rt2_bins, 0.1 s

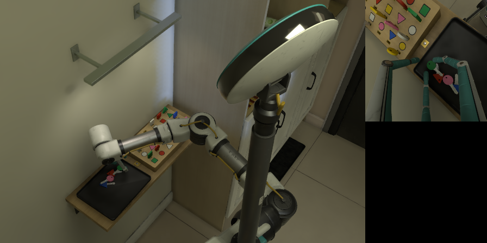R 670 28 37, 14 -32 -94, -38 86 -35, 42, tips 0 -28 200, 24 14 200, -24 14 200. Base. Camera -318 538 1514, 51 -43 -74, -62 -78 3

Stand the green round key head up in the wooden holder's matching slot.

0 128 128 127 128 128 142 193 128 128 128 128 128 128 128 128 128 128 128 128
